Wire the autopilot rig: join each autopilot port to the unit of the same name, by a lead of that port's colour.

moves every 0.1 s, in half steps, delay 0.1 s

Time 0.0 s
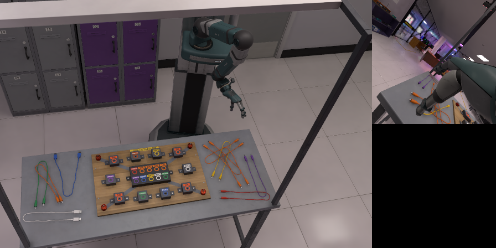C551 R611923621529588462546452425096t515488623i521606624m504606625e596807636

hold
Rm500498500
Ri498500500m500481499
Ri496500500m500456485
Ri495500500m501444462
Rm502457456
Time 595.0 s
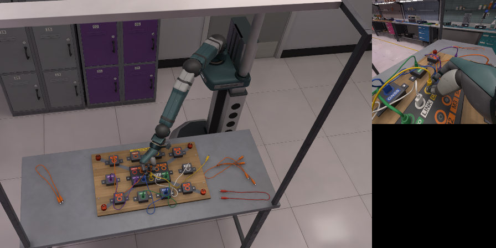C551 R494947524525578443408501460000t515535625i516558626m507544566e538856631

R503502502t500508498i501492498
R501502505t501509497i502491497m500500499
R499502502t501510497i502490497m500501498
R498504499t501512496i502489496m500500497
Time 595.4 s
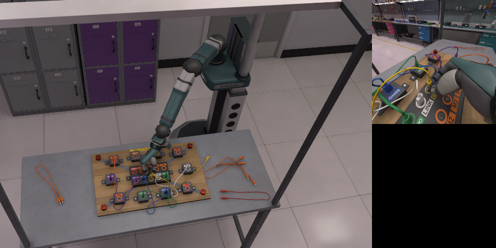C551 R495947524525578443408501460000t515536625i516557626m507544567e539855631

Ri501489496m500501498
R500506500t501512496i501488496m500500498
hold
hold
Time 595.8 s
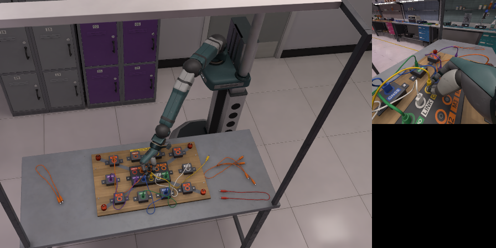C551 R495947524525578443408501460000t515536624i516556626m507545564e539856631

hold
R500500500
R500498500
R498498499
hold
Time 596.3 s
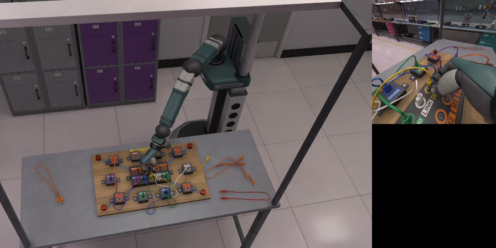C551 R495947524525578443408501460000t515536624i516557626m507545563e539856631

R496500500
hold
R499500497
R504500498
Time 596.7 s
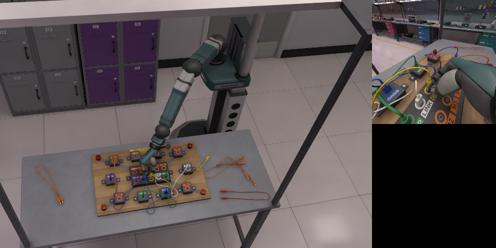C551 R494947524525578443408501461000t515536624i516557626m507545563e538856631

R504502500
R504502505
R499502506
R495502504
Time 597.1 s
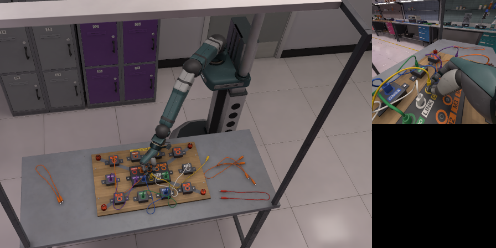C551 R495947524525578443408501460000t514537624i516557626m507545563e539856631

R496502500
R498502496
R499504497
R501504498
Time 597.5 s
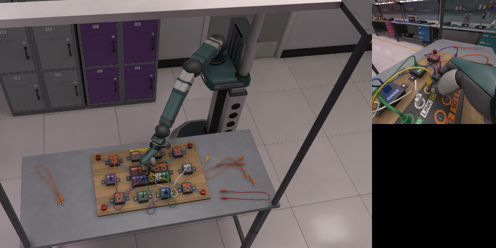C551 R494947524525578443408501461000t515537624i516557626m507545563e538856631

R502504501
hold
hold
hold
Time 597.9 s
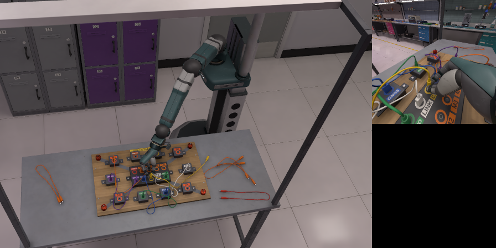C551 R494947524525578443408501461000t515537624i516557626m507545563e538856631

R500500500
R500498500
hold
R498498499
R497500498
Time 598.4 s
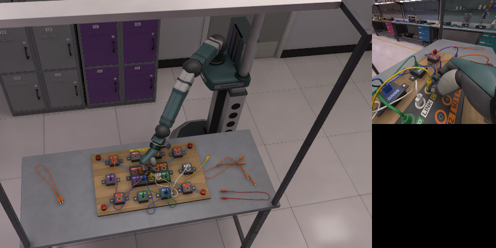C551 R494947524525578443408501460000t515537624i516557626m507545563e538856631

R495500497
R499500497
R503502499
R503502502
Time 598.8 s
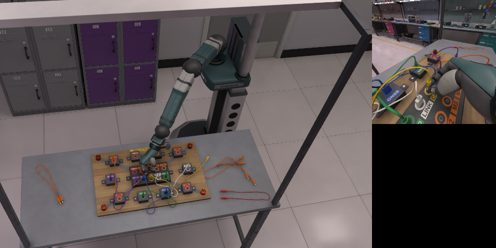C551 R494947523525578443408501461000t515537624i516557626m507545563e538856631

R501502505
R500502504
R496502502
R496502500
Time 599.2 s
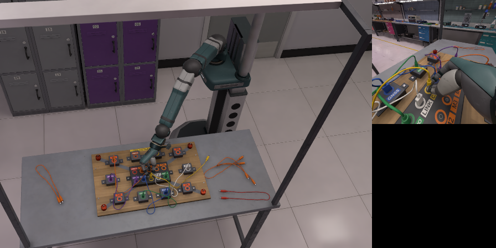C551 R494947524525578443408501461000t515537624i516557626m507545563e538856631

R496502495
R499504497
R502504501
hold
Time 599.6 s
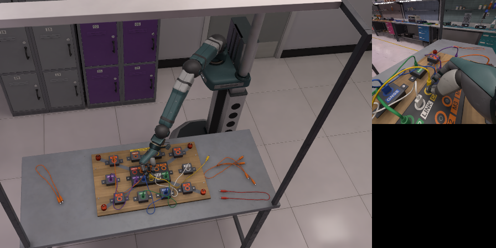C551 R494947523525578443408501461000t515537624i516557626m507545563e538856631

hold
R500504500
hold
Rt501514496i502486495
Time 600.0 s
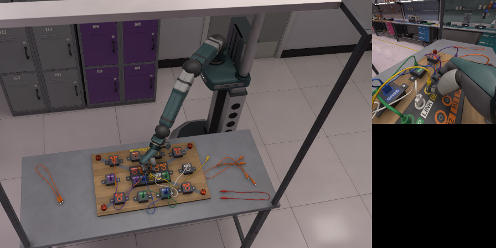C551 R494947524525578443408501461000t515537624i516557626m507545563e538856631

R503504502t502519493i503481492
R504502505
R502502501t502519493
Ri504481492
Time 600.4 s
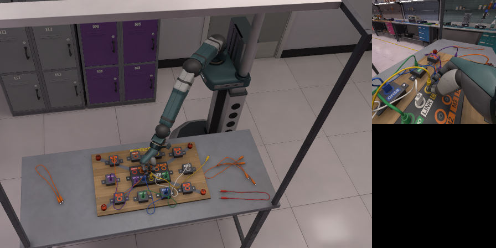C551 R495947524525578443408501461000t515537624i516556626m507545563e538856631

R502504497
R504504498
R503502499
R500502500
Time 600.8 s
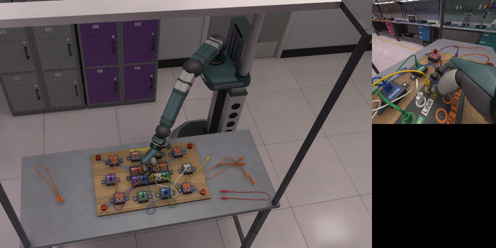C551 R495948524526578443408501460000t514538624i524555626m507545563e539856631

R498502499500500500500
hold
hold
hold
